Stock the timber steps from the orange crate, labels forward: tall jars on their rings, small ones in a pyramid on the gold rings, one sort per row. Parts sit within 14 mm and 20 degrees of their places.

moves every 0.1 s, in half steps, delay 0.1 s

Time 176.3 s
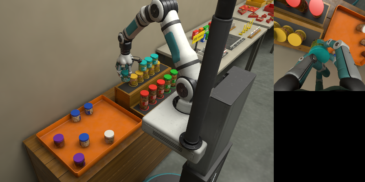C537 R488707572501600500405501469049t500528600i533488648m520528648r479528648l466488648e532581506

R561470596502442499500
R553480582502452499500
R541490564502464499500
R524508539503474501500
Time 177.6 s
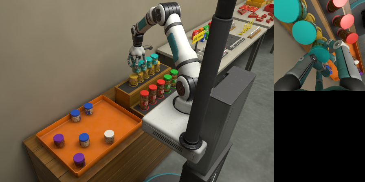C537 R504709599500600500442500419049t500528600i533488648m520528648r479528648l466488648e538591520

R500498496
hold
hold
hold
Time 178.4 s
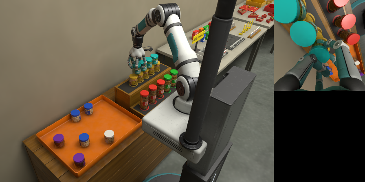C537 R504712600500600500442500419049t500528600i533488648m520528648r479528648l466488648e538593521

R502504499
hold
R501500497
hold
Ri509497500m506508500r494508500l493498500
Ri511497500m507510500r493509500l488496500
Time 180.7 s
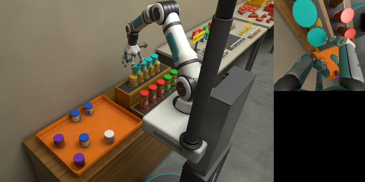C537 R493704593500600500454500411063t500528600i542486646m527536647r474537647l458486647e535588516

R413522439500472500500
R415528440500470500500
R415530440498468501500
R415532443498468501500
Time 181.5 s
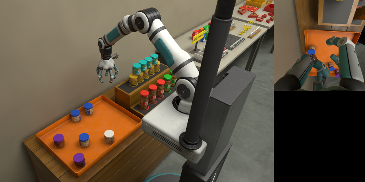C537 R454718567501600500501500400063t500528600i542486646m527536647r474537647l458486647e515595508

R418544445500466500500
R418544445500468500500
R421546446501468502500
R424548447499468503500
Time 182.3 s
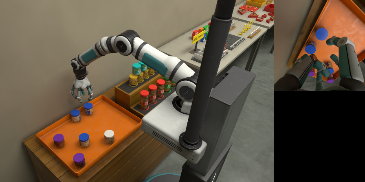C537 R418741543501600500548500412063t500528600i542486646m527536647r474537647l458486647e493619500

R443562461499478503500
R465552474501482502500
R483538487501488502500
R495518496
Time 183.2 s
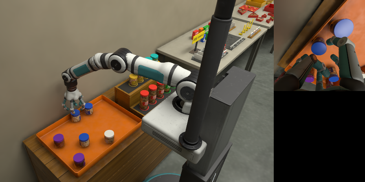C537 R406755535500600500562500422063t500528600i542486646m527536647r474537647l458486647e486641496

R504496502
hold
hold
hold
R502516492
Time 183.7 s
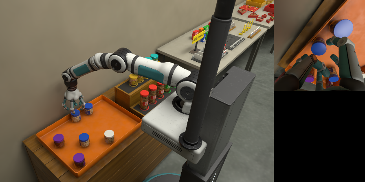C537 R406755535500600500562500422063t500528600i542486646m527536647r474537647l458486647e486641496

R500534484
R500542488
R501540497
R504534500
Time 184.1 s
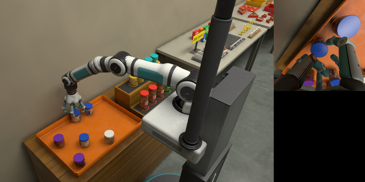C537 R406761533500600500562500422063t500528600i542486646m527536647r474537647l458486647e485646495

R504524500
R502514499
R502506499498500501500
hold
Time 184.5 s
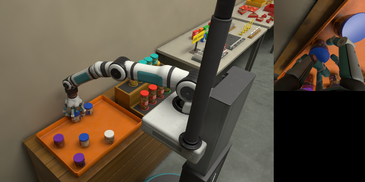C537 R406768533500600500562500422063t500528600i542486646m527536647r474537647l458486647e485653495

hold
hold
R503498501i490504501m494492500r506491500l510504500
hold
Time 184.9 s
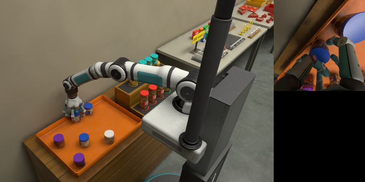C537 R406768533500600499562500422063t500528600i542486646m527536647r474537647l458486647e486653495

Ri490504500l511504500
Ri492502500l507502500
Ri490503499m498497500l510503499
Ri486504497m497496499r503497499l513504498
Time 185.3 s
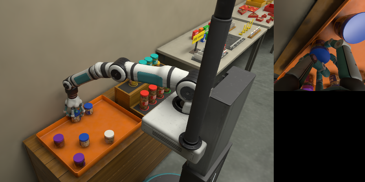C537 R406768533500600499562500422051t500528600i535489648m522530647r479529647l466489648e486654495

Ri484504495m496494498r504495498l514505496
Ri482504494m495493498r504494498l516505495
Ri482504493m494492497r505493497l517505493
Rm493491496r505492496
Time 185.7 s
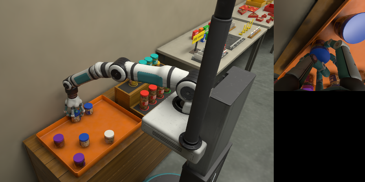C537 R406768533500600500562500422051t500528600i534489649m521529647r479529647l467489649e486654495

hold
hold
R504472500500502500500
R504442500500504500500
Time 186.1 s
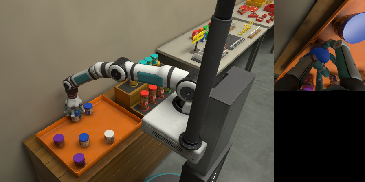C537 R406768533500600500562500422049t500528600i533488648m521528646r479528646l467489648e486654495

R506408503500510500500
R514388508500518500500
R528382521500522500500
R546388533500522500500
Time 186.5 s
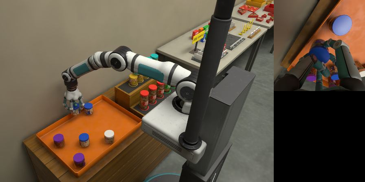C537 R407750534500600500556500417049t500528600i533488648m521527646r479528646l466489648e486635495

R562398545499524498500
R572406554499524498500
R576416558500526500500
R580422560500526500500
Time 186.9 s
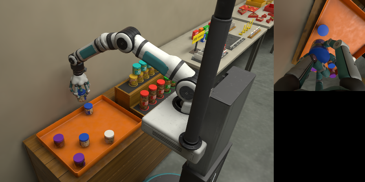C537 R419728544500600500540500408049t500528600i533488648m521527646r479528646l466489648e495612498

R585428565499526498500
R586434566499528498500
R588438567500528500500
R589442569500528500500
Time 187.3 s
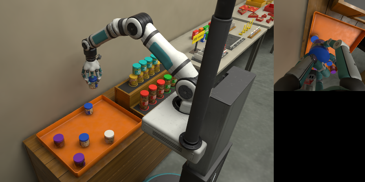C537 R437712558499600500520500402049t500528600i533488648m521527646r479528646l466489648e507598503

R592446570499528498500
R592448570499528498500
R593450571502528499500
R593452571502528499500
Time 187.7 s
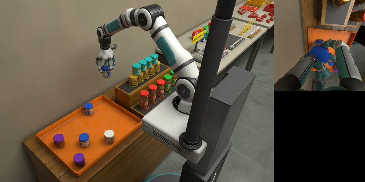C537 R457700573499600499498499400048t500528600i533488648m521527646r479528646l466489648e519590507

R595456570499528498500
R594460573499528498500
R594462573502528499500
R596462572502528499500
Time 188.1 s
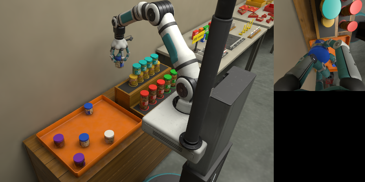C537 R478691589500600500476500403049t500528600i533488648m521527646r479528646l466489648e529587511

R596464572500528500500
R598468571500528500500
R597472574500526500500
R597476574502524499500
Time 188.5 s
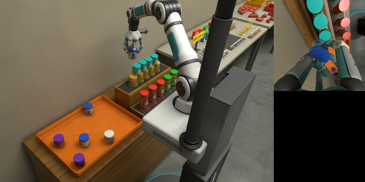C537 R499684606500600500456500410048t500528600i533488648m521527646r479528646l466489648e538588517

R597482574502524499500
R596486572500524500500
R588498565500520500500
R574510554502518499500
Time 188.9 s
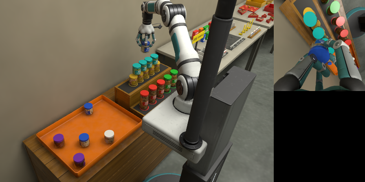C537 R521680623499600500440499420048t500528600i533488648m521527646r479528646l466489648e547596526

R548528532502514499500
R521540513502510499500
R505542502502508499500
R501536497502506499500
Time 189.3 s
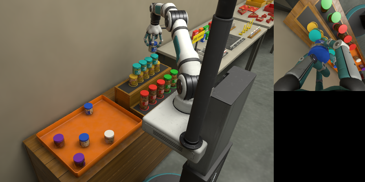C537 R532686632500600500431500428048t500528600i533488648m521527646r479528646l466489648e551605533

R500518496
hold
R501496497500500500500
hold
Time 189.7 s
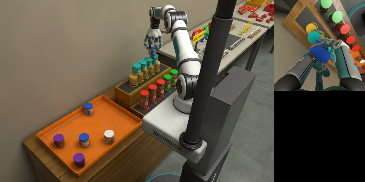C537 R532691632500600500429500430048t500528600i533488648m521527646r479528646l466489648e551606533

hold
hold
hold
R497496495
R496496493
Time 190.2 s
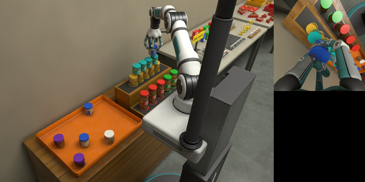C537 R532691632500600500429500430048t500528600i533488648m521527646r479528646l466489648e551606534

hold
hold
hold
R500510496
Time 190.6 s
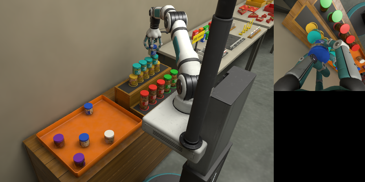C537 R532691631500600500429500430048t500528600i533488648m521527646r479528646l466489648e550606533

R499522494
R499522494
R500514496
hold
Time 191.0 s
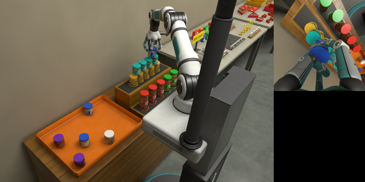C537 R531696631500600500429500430048t500528600i533488648m521527646r479528646l466489648e550606534

hold
hold
Ri509497500m507510500r493509500l490497500
Ri511496500m506509499r494509499l489496500
hold
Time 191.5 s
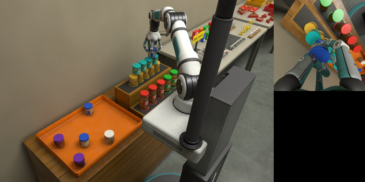C537 R531696631500600500429500430050t500528600i533488648m521528646r478529646l466489648e550607534

R501498497i510497500m505507500r495507500l491497500
Ri503500499m502502501r499502501l498500499
Ri500502499m500501501l501501499
Ri498502499m499499501r501499501l503501499
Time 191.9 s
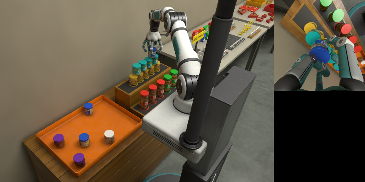C537 R532696631500600500429500430065t500528600i545484648m528537646r472538646l455485648e550607534

Rl502501499
Ri499501499
Rr501499500
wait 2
R501472497500502500500
R497448495500506500500
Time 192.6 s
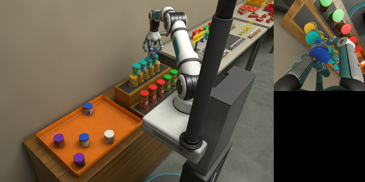C537 R531696631500600500429500430063t500528600i543486647m527537647r473536647l457486647e550607534

R485438486500510500500
R468442472500516500500
R440460451500524500500
R415482435500528500500
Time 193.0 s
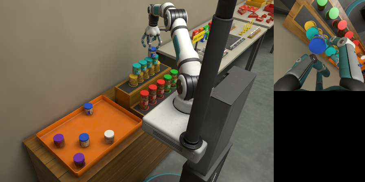C537 R528685628500600500424500435063t500528600i543486647m527537647r474536647l457486647e549601530

R404504428500532500500
R403520426500534500500
R405530425498534501500
R408536426498536501500
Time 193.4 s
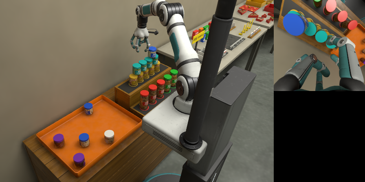C537 R508685613500600501410501456063t500528600i543486646m527537647r474536647l457486647e541592522

R410542429500538500500
R410546429501538502500
R411548431499540503500
R411550431498540501500
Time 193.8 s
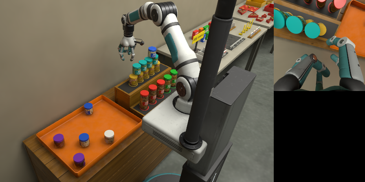C537 R487694598500600501402501483063t500528600i543486646m527537647r474536647l457486647e532590516

R413554432500540500500
R414556434501540502500
R415558435499540503500
R416560437498538501500
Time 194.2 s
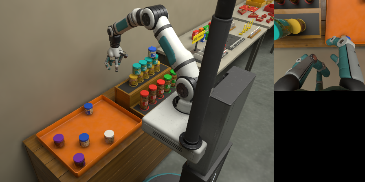C537 R467707583500600500401500514063t500528600i543486646m527537647r474536647l457486647e521594512

R418564436500538500500
R419568438501538502500
R423572440501536502500
R425574441501536502500
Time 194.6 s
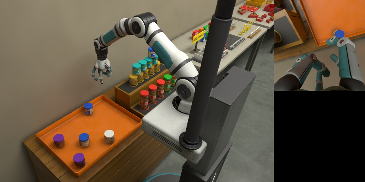C537 R448722569501600500409501542063t500528600i543486646m527537647r474536647l457486647e509603510

R427578445499534503500
R432582449499532503500
R446584457501530502500
R459580468501524502500
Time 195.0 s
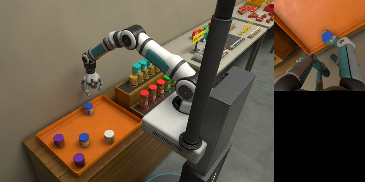C537 R431740556501600500423500564063t500528600i543486646m527537647r474536647l457486647e498618506

R476562482499516503500
R492542491499510503500
R501518497501506502500
hold
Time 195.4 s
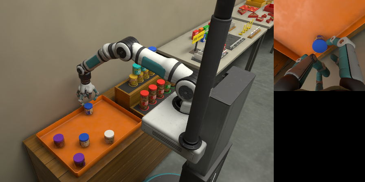C537 R424754552500600500433500574063t500528600i543486646m527537647r474536647l457486647e493631505

hold
R503498501
hold
hold
R504498502
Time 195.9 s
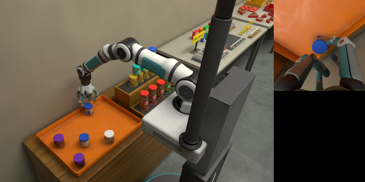C537 R424755551500600501434500575063t500528600i543486646m527537647r474536647l457486647e493631505

R505498504
hold
hold
R502524499
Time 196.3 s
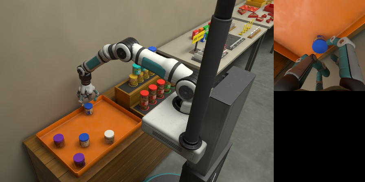C537 R425755552500600501434500575063t500528600i543486646m527537647r474536647l457486647e493631505

R501548502
R501550502
R501538502498500501500
R503524498
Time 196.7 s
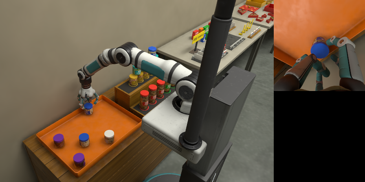C537 R424763552500600500434500575063t500528600i543486646m527537647r474536647l457486647e492639506

R504512500
hold
hold
R500498500
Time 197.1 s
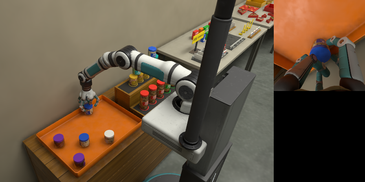C537 R425767552500600500434500575063t500528600i543486646m527537647r474536647l457486647e492643506

R502498499
hold
hold
Ri490503501m494491500r506492500l511503500
